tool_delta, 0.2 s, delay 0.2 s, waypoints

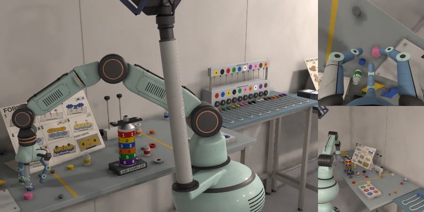R -471 630 1240, 1 100 0, -85 1 -53, 45, tips 0 -31 147, 26 15 147, -26 16 147. Base. Camera 1539, -1 27 96, 100 2 0

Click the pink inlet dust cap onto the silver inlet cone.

R499519520499500495499t500500500i500500500m500500500 B500501500
